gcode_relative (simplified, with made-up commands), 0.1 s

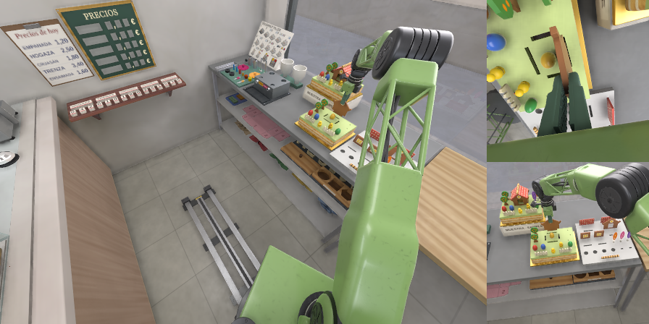R 1085 152 141, 0 0 -100, 89 -45 0, 6. Camera 6 231 760, 54 29 -79, 47 -88 0

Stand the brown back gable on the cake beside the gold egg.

G91 G1 X-0.8 Y1.2 Z-3.2 A0.0 B0.0 C0.0 S3.7
